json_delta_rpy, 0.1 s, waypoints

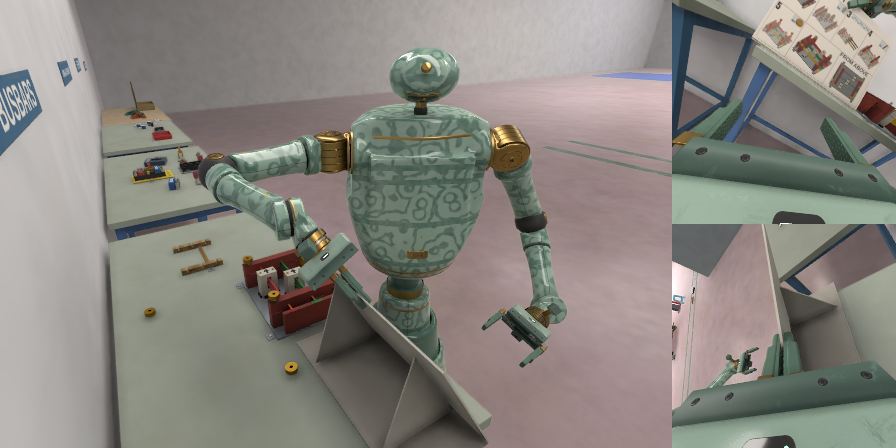R 506 -177 1106, 39 66 -64, 45 -74 -50, 3. L 327 206 826, 58 -81 -7, -76 -57 33, 110. Base. Camera 1066 -212 1532, -90 -2 -43, -1 100 -2

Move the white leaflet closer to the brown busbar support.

{"right": {"position": {"x": 0.0, "y": 0.0, "z": 20.0}, "rotation": {"roll": -0.1, "pitch": -0.1, "yaw": 0.1}, "grip": 0.01}, "left": {"position": {"x": -0.4, "y": -0.5, "z": 0.5}}}
